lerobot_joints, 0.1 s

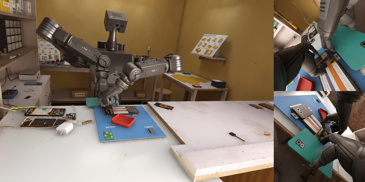R joints 128 24 -118 130 79 -66 97, 399 -38 24, -12 -10 -99, 98 15 -13, 72, tips 13 -3 105, 19 82 105, 5 82 105, -9 36 47, -19 35 43. L joints 106 29 -105 98 116 -48 -22, 491 -7 32, 0 3 -100, -15 99 3, 15, tips 15 -21 92, 14 -60 92, 5 -38 53, -9 -35 47, -18 -35 43. Torso joints 666. Base. Camera 1260 -37 375, -93 19 -31, 16 98 12
{"right_j1.pos": 127.6, "right_j2.pos": 23.7, "right_j3.pos": -117.9, "right_j4.pos": 130.3, "right_j5.pos": 78.8, "right_j6.pos": -66.0, "right_j7.pos": 97.1, "right_grip.pos": 90, "right_thumb_x.pos": 13.3, "right_thumb_y.pos": -3.1, "right_thumb_z.pos": 104.9, "right_index_x.pos": 19.2, "right_index_y.pos": 81.8, "right_index_z.pos": 105.1, "right_middle_x.pos": 5.1, "right_middle_y.pos": 81.8, "right_middle_z.pos": 105.4, "right_ring_x.pos": -8.9, "right_ring_y.pos": 35.8, "right_ring_z.pos": 46.6, "right_little_x.pos": -18.6, "right_little_y.pos": 35.4, "right_little_z.pos": 42.8, "left_j1.pos": 106.4, "left_j2.pos": 29.3, "left_j3.pos": -105.0, "left_j4.pos": 97.6, "left_j5.pos": 115.6, "left_j6.pos": -48.2, "left_j7.pos": -21.7, "left_grip.pos": 19, "left_thumb_x.pos": 15.3, "left_thumb_y.pos": -21.3, "left_thumb_z.pos": 92.2, "left_index_x.pos": 14.5, "left_index_y.pos": -60.2, "left_index_z.pos": 92.0, "left_middle_x.pos": 5.3, "left_middle_y.pos": -37.9, "left_middle_z.pos": 53.1, "left_ring_x.pos": -8.9, "left_ring_y.pos": -35.4, "left_ring_z.pos": 47.0, "left_little_x.pos": -18.3, "left_little_y.pos": -34.8, "left_little_z.pos": 43.2, "t1.pos": 666.2, "forward.pos": 0.0, "left.pos": 0.0, "turn_left.pos": 0.0}

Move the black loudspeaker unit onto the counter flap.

{"right_j1.pos": 127.0, "right_j2.pos": 23.5, "right_j3.pos": -118.2, "right_j4.pos": 129.9, "right_j5.pos": 79.3, "right_j6.pos": -65.8, "right_j7.pos": 96.6, "right_grip.pos": 71, "right_thumb_x.pos": 14.1, "right_thumb_y.pos": 32.2, "right_thumb_z.pos": 103.8, "right_index_x.pos": 19.2, "right_index_y.pos": 64.8, "right_index_z.pos": 106.1, "right_middle_x.pos": 4.8, "right_middle_y.pos": 65.4, "right_middle_z.pos": 104.5, "right_ring_x.pos": -9.0, "right_ring_y.pos": 36.0, "right_ring_z.pos": 46.3, "right_little_x.pos": -18.1, "right_little_y.pos": 34.7, "right_little_z.pos": 42.6, "left_j1.pos": 107.2, "left_j2.pos": 34.0, "left_j3.pos": -105.2, "left_j4.pos": 99.5, "left_j5.pos": 117.2, "left_j6.pos": -49.7, "left_j7.pos": -24.9, "left_grip.pos": 0, "left_thumb_x.pos": 17.8, "left_thumb_y.pos": -50.5, "left_thumb_z.pos": 73.0, "left_index_x.pos": 19.9, "left_index_y.pos": -32.2, "left_index_z.pos": 72.8, "left_middle_x.pos": 5.3, "left_middle_y.pos": -37.9, "left_middle_z.pos": 53.0, "left_ring_x.pos": -9.1, "left_ring_y.pos": -35.6, "left_ring_z.pos": 46.6, "left_little_x.pos": -17.9, "left_little_y.pos": -34.8, "left_little_z.pos": 43.2, "t1.pos": 666.9, "forward.pos": 0.0, "left.pos": 0.1, "turn_left.pos": 0.0}
